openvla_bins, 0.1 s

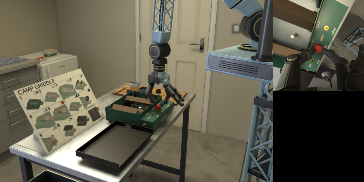R 116 61 1370, 0 94 33, 99 5 -15, 18, tips 0 -22 176, 30 125 157, 0 20 179, -30 122 159. Base. Camera 611, -1 -94 -33

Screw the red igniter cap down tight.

128 126 127 128 122 126 28 128 130 128 128 128 128 128 127 128 128 128 128 128 128 128
